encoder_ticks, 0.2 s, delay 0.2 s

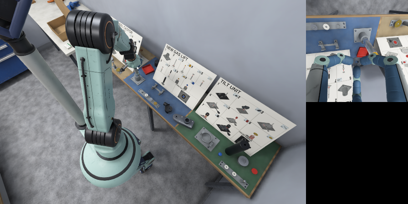R joints -38 17 119 -14 21 -9, 375 300 215, 25 18 -95, 47 84 28, 17, tips 0 -18 132, 14 8 132, -14 7 132. Torso joints 284. Base. Camera 19 -291 936, 31 39 -87, 73 -68 -4
1611,2239,3404,1885,2288,1940,17,0,-18,132,14,8,132,-14,7,132,284,0,0,2048

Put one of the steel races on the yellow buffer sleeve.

1583,2289,3117,1980,2666,1864,3,0,-16,131,9,5,129,-10,6,130,284,0,0,2048
